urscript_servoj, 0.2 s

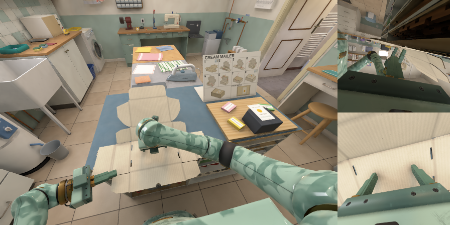R joints 46 9 -64 106 81 -140 125, 408 -3 23, 25 -1 -97, -2 -100 1, 94. L joints -14 12 15 119 122 -103 134, 319 167 43, 26 -93 -27, 96 27 1, 0. Torso joints 347. Base. Head -12 46. Camera 142 -16 524, 68 -14 -72, -20 -98 0
servoj([0.8062, 0.1487, -1.1190, 1.8560, 1.4217, -2.4433, 2.1884]) # right
rq_move(38) # right
servoj([-0.2492, 0.2095, 0.2692, 2.0743, 2.1265, -1.7891, 2.3428]) # left
rq_move(255) # left
set_torso([0.347])
set_base([0.000, 0.000, 0.0000])
set_head([-0.2011, 0.7979])

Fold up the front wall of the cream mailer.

servoj([0.8162, 0.1423, -1.0942, 1.8053, 1.4915, -2.4425, 2.1675]) # right
servoj([-0.4681, 0.0373, 0.2971, 2.1828, 2.0752, -1.7705, 2.1983]) # left
set_torso([0.346])
set_base([0.000, 0.000, 0.0002])
